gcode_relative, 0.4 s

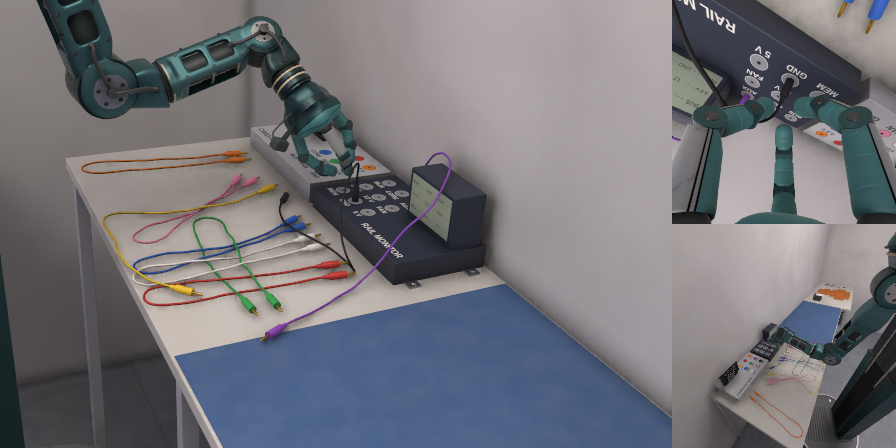R 484 -251 110, 44 -29 -85, 46 89 -6, 23, tips 0 -20 153, 17 10 152, -18 10 153. Base. Camera -589 -1072 677, 71 54 -45, 63 -77 6

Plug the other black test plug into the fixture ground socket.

G91 G1 X-29.2 Y36.6 Z21.6 A22.4 B-24.3 C-21.3 S22.7
